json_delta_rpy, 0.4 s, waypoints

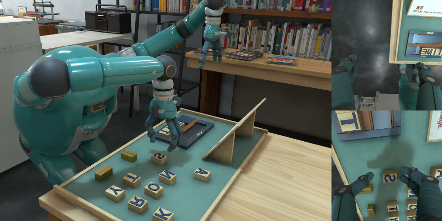R 515 -77 806, 0 -1 -100, 100 -5 0, 58, tips 0 -38 145, 12 37 147, -12 37 147. L 464 340 974, 0 0 -100, 0 -100 0, 126, tips 0 75 145, 12 -74 147, -12 -74 147. Base. Camera 953 -725 1242, -51 77 -39, 83 56 1

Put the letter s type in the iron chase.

{"right": {"position": {"x": 8.3, "y": -23.3, "z": -8.0}, "rotation": {"roll": 0.0, "pitch": 0.0, "yaw": -0.5}, "thumb": {"thumb_x": 0.0, "thumb_y": -0.6, "thumb_z": 0.0}, "index": {"index_x": 0.0, "index_y": 0.7, "index_z": 0.0}, "middle": {"middle_x": 0.0, "middle_y": 0.4, "middle_z": 0.0}}, "left": {"position": {"x": 0.3, "y": -0.1, "z": -0.4}}, "base": {"forward": -0.1, "left": 0.0, "turn_left": 0.0}}
